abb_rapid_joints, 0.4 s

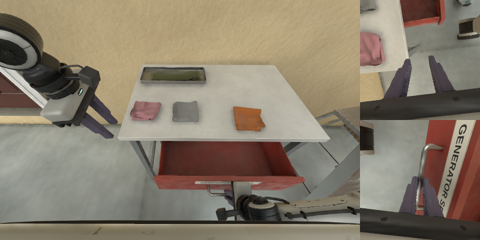R joints 40 54 -107 133 6 -77 9, 253 -196 695, 34 0 -94, 94 0 34, 12. L joints 96 63 -87 125 96 -85 -27, 386 214 982, 9 -14 -99, -100 -1 -9, 38. Torso joints 366. Base. Head 0 52. Camera 146 0 1328, 62 0 -79, 0 -100 0
T_ROB_R: MoveAbsJ [40.3,53.8,-107.4,132.9,6.2,-76.8,8.8], vmax, fine, tool0;
T_ROB_R: g_MoveTo 11.9;
T_ROB_L: MoveAbsJ [96.3,62.6,-87.5,125.4,96.1,-85.5,-26.8], vmax, fine, tool0;
T_ROB_L: g_MoveTo 38.4;
Set_torso [366.2];
Set_base [0.0,0.0,0.0];
Set_head [0.1,51.9];

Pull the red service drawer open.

T_ROB_R: MoveAbsJ [40.5,54.6,-109.7,134.8,11.4,-76.4,9.5], vmax, fine, tool0;
T_ROB_R: g_MoveTo 5.8;
T_ROB_L: MoveAbsJ [96.4,62.5,-87.4,125.5,96.2,-85.5,-26.6], vmax, fine, tool0;
Set_base [0.2,0.0,0.0];
Set_head [0.1,52.1];
